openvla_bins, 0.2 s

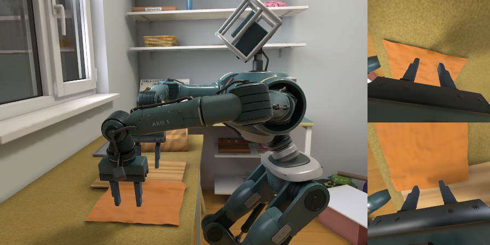R -117 137 977, -1 100 1, -100 -1 8, 49. L -143 201 769, 4 92 39, -99 0 12, 46. Base. Camera 410, -2 -98 -20

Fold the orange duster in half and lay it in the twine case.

130 133 122 127 133 127 113 128 130 129 128 128 128 106 128 128 128
